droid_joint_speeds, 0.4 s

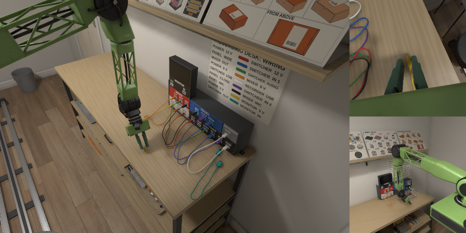R joints -5 74 108 100 -35 3, 749 -75 840, -7 -58 -81, -99 12 0, 20. Torso joints 971. Base. Camera 400 -742 1676, 48 59 -65, 78 -62 1

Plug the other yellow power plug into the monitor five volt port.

[0.01, 0.05, -0.04, -0.01, 0.00, 0.01, 0.81, 0.000, 0.000, 0.000, 0.000]
